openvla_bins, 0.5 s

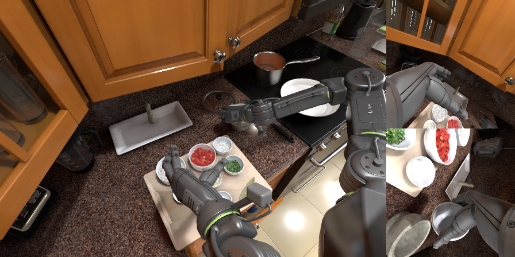R 165 -54 880, 17 -19 97, -96 18 21, 80, tips 13 -10 103, 18 86 105, 4 80 106, -11 79 103, -23 74 92. L 10 54 408, 20 -47 86, 97 21 -11, 81, tips 13 10 103, 18 -89 104, 3 -89 105, -11 -90 102, -24 -88 86. Camera 1752, -4 -61 -79

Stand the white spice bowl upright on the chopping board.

103 175 95 59 126 152 202 128 127 127 128 128 128 128 128 128 129 128 128 128 128 128 128 128 128 128 128 128 255 128 128 128 128 128 128 128 128 128 128 128 128 128 128 128
